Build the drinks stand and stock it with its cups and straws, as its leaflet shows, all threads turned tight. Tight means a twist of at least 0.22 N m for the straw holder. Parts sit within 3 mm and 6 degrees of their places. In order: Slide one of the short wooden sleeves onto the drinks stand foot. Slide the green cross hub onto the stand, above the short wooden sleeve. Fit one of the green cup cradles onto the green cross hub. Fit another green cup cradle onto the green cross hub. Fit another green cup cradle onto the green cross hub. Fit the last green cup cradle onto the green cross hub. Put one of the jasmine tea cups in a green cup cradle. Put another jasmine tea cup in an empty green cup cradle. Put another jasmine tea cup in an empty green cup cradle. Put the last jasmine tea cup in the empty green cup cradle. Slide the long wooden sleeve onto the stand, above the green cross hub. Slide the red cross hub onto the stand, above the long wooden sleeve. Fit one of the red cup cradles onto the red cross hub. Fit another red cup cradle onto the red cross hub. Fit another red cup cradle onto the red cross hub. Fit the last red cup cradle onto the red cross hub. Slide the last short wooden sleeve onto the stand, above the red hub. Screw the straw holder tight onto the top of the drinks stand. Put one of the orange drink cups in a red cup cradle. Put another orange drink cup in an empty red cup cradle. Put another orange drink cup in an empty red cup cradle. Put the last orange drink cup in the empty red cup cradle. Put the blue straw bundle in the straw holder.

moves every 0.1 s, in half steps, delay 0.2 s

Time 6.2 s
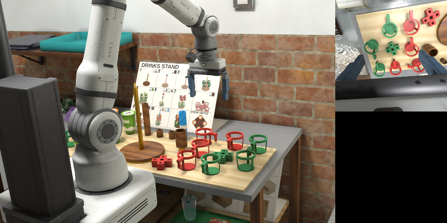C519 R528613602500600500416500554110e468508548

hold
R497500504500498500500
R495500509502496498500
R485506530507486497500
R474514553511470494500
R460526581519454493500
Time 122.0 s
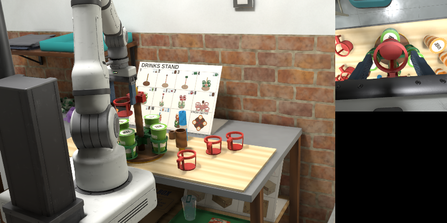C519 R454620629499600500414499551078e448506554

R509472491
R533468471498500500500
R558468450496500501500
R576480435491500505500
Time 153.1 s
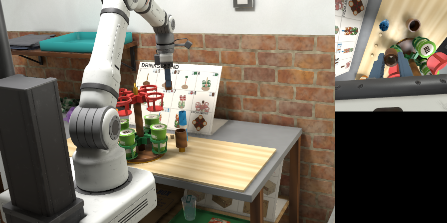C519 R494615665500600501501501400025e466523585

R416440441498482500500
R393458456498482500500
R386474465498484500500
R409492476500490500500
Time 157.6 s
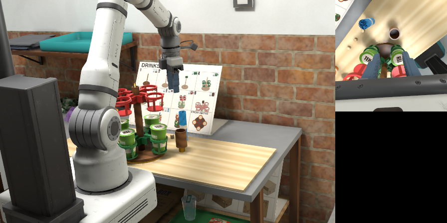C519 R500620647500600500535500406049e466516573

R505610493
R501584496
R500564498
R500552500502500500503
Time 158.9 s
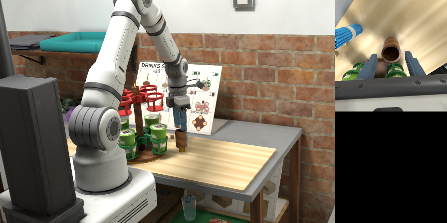C519 R503653646500600501535501407056e475528587

R500546498
R500546498
R500536500
R500522500
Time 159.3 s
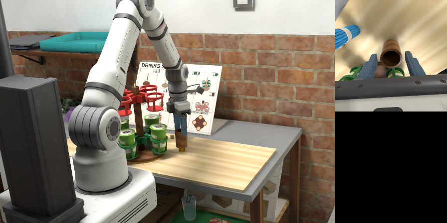C519 R503660646500600500535500407056e477531591

R500510500500498498482
R500504500
R498504500500500500500
hold
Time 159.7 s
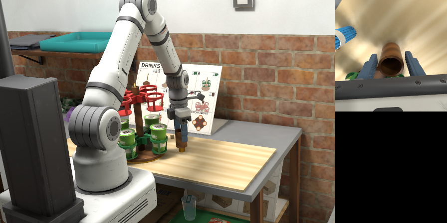C519 R503665646500600500536500407056e478534593

hold
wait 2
R500492500
R500484500
R500468500
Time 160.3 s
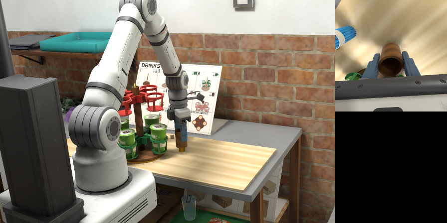C519 R503665646500600501536500407043e478534593

R500452500
R500416500
R500382498
R498362498
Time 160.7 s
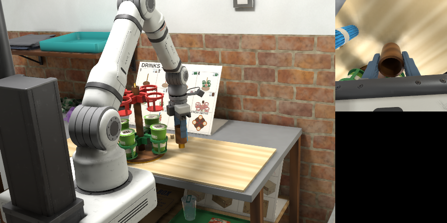C519 R503660646500600500536500407043e476531591

R499362496
R497364495498498500500
R495364491498494500500
R488364486500488500500
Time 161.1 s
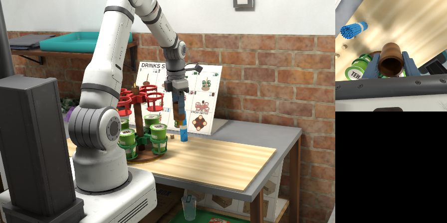C519 R503634645500600501536501407043e470520578

R481370481500482500500
R464386481500472500500
R444408482500460502500
R416434492500450502500
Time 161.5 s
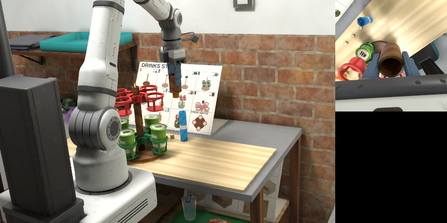C519 R500606642501600501543500410043e464512565

R394456504500446502500
R380474518498446500500
R380486529500452500500
R407498527500466502500
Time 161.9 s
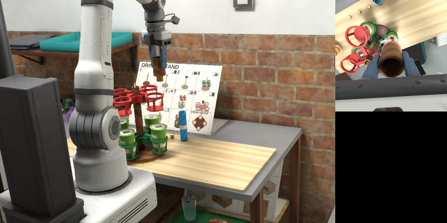C519 R485592641500600501570500428043e456507556

R440508519500480502500
R472514512
R487514506
hold
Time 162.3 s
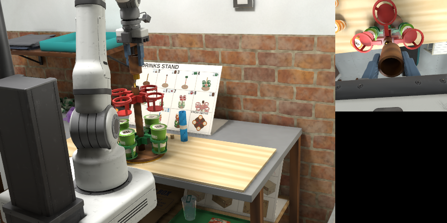C519 R466590645500600500586500448043e451507557

hold
hold
R500500500500498500500
R500504500
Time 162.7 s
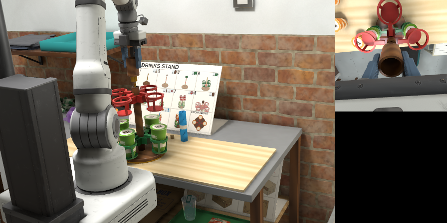C519 R464592646500600500586500449043e451508558

R502506500
R502510500502500500500
R502510500
R500510500
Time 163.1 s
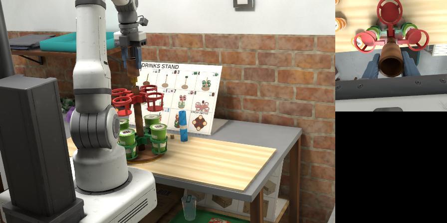C519 R464593646500600500587500450043e451508558

R500512500
R500512500
R500510500
hold
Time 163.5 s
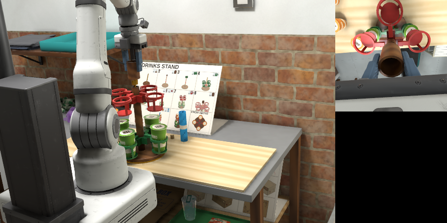C519 R464596646500600501587501450043e451508559

R500500500
hold
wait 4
R500500500500548500500
R500500500500596500500
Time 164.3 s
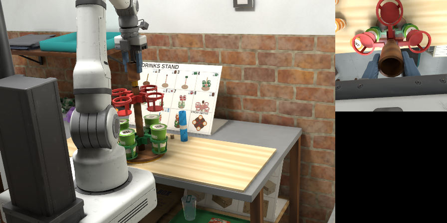C519 R464597646500600501587501450043e451508559

R500500500500620500500
R500500500500622500500
R500500500500622500500
R500500500500624500500
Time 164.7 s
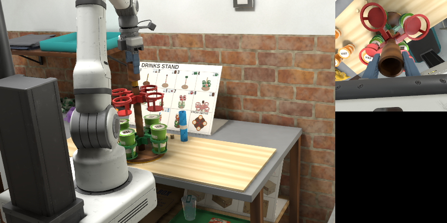C519 R464597646500600501540501408043e451508559

R500500500500624500500
R502500502500622500500
R502500502502622500500
R502500502502624500500
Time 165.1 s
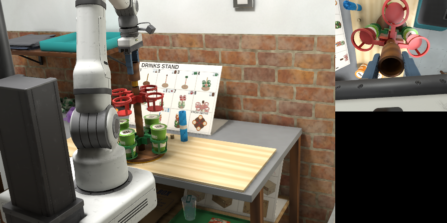C519 R464597646500600501456501410043e451508559

R502500502502624500500
R502500502502622500500
R502500502502622500500
R502500502502622500500
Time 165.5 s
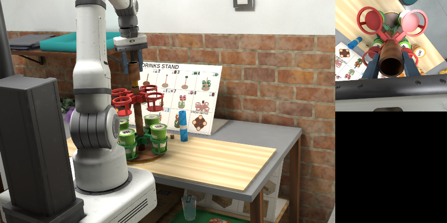C519 R464597646500600501403501475043e451508559

R502500500502624500500
R502500500500624500500
R502500500500624500500
R502500500500622500500
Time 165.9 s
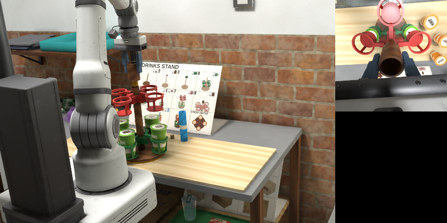C519 R464597646500600500418500557043e451508559

R502500500500622500500
R502500500500622500500
R502500500500624500500
R502500500500624500500
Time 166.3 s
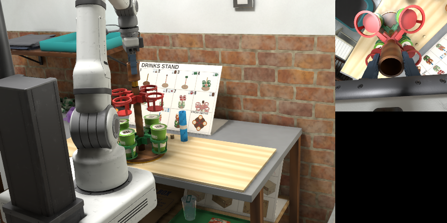C519 R464597646500600500490500599043e451508559

R502500500500624500500
R502500500500622500500
R502500500500622500500
R502500500500616500510
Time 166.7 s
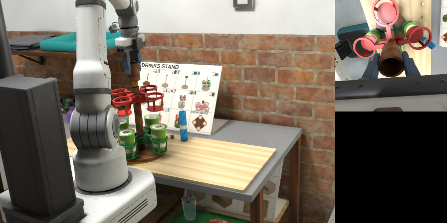C519 R464597646500600500569500572043e451508559

R502500500500580500509
R500500500500530500500
R500500500500462498500
R500500500500408498500
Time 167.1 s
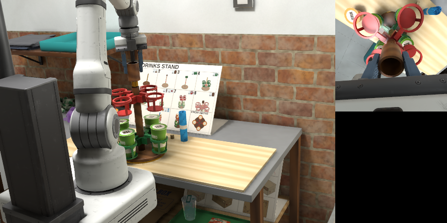C519 R464597646500600500599500514049e451508559

R500500498500380500500
R500500498500374500500
R500500500500374500500
R500500500500374500500
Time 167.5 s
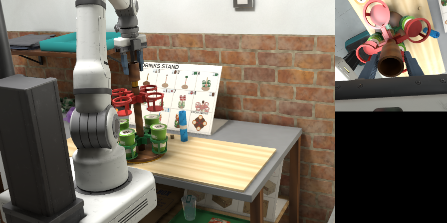C519 R464597646501600500580499561052e451508559

R500500500500376500500
R500500500500376500500
R500498500500374500500
R500498500498374500500
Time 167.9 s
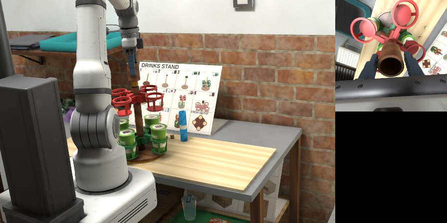C519 R464597646501600501493499600052e451508559

R500500500500374500500
R500500500500374500500
R500500500500376498500
R500500500500376498500
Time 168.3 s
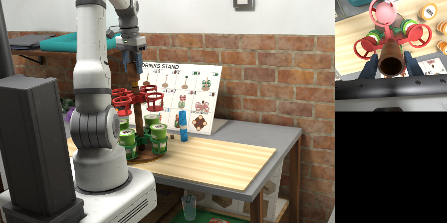C519 R464597646500600501418499558052e451508559

R500500500500374500500
R500498498500374500500
R500500498500374500500
R500500500500376498500
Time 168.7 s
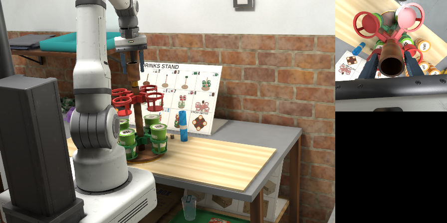C519 R464597646500600501404500474052e451508559

R500500500500376498500
R500500500500374500500
R500500500498374500500
R500500500500374498500
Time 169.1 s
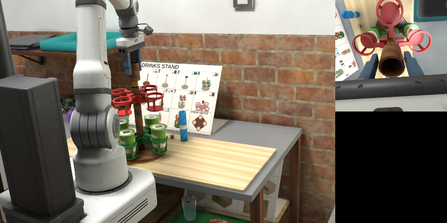C519 R464597646500600501459501409052e451508559

R500498500500374498500
R498498498500382500487
R500500500500418500500
R500500502500460500500
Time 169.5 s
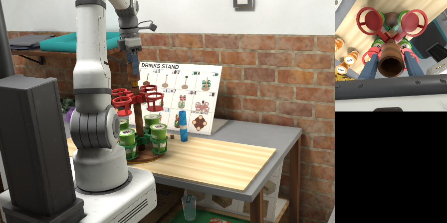C519 R464597646500600501544500410052e451508559

R500500500500486500500
hold
hold
hold
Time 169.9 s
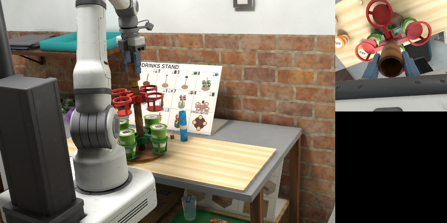C519 R464597646500600501568500426043e451508559

hold
R500500500500550500500
R500500500500600500500
R502500500500624500500
R502500500500624500500
R502500500500626500500
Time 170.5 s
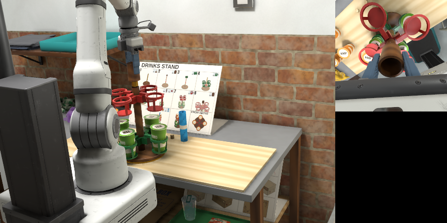C519 R464597646500600501540501408043e451508559

R502500500500626500500
R502500500500626500500
R502500500500626500500
R502500500500626500500
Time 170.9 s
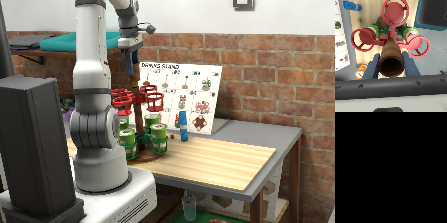C519 R464597646500600500455501411043e451508559

R502500500500626500500
R502500500500626500500
R502500500500626500500
R502500500500626500500
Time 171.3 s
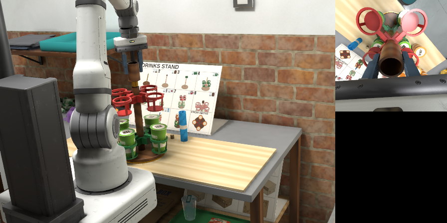C519 R464597646500600500402500478043e451508559

R502500500500626500500
R502500500500626500500
R502500500500626500500
R502500500500626500500
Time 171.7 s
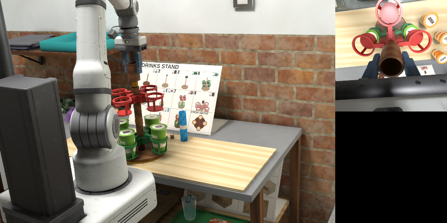C519 R464597646500600500421500561043e451508559

R502500500500626500500
R502500498500626500500
R502500498500626500500
R502500498500626500500
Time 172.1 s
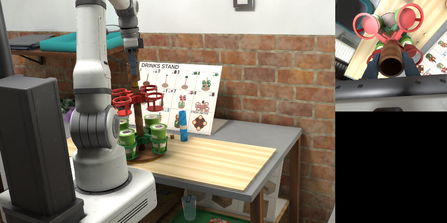C519 R464597646500600500497500600043e451508559

R502500498500626500500
R502500498500626500500
R502500498500620500510
R502500498500582500509
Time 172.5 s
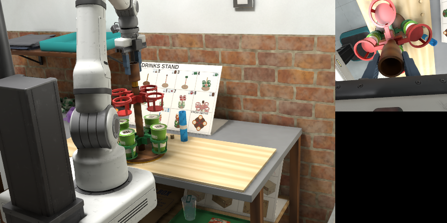C519 R464597646500600501576500565043e451508559

R502500498500530500500
R500500500500462500500
R500500500500408500500
R500500500500380498500
